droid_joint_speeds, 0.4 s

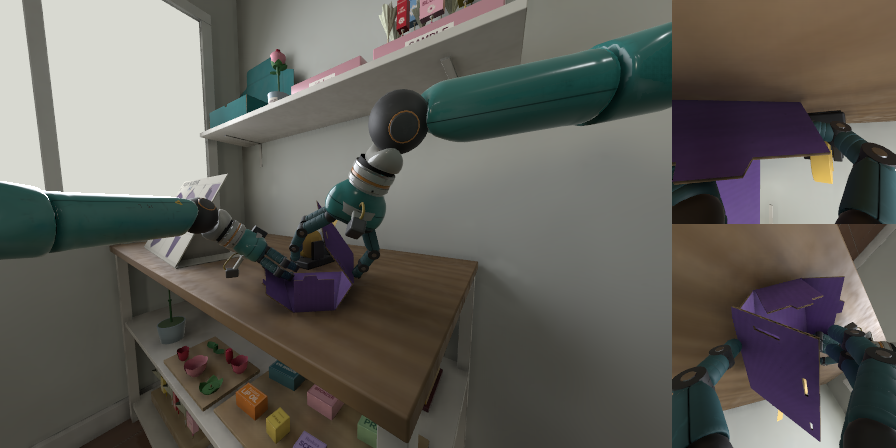R joints 109 59 -80 112 66 -57 1, 564 -37 79, 45 33 -83, -1 93 37, 95, tips 0 -57 146, 12 56 147, -12 56 147. L joints 87 36 -44 48 -75 52 26, 731 40 17, 32 -75 -58, 94 35 7, 44, tips 0 31 129, 12 -30 131, -12 -30 131. Torso joints 388. Base. Camera 185 -10 177, 99 -10 -10, -10 -99 0

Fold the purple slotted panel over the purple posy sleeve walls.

[0.10, -0.15, 0.00, -0.09, 0.03, -0.07, -0.16, 0.28, 0.000, 0.000, 0.000, 0.000, 0.000, 0.000, 0.000, 0.000, 0.000, 0.00, 0.00, 0.00, 0.00, 0.00, 0.00, 0.00, 0.59, 0.000, 0.000, 0.000, 0.000, 0.000, 0.000, 0.000, 0.000, 0.000, 0.000, 0.000, 0.000, 0.000]
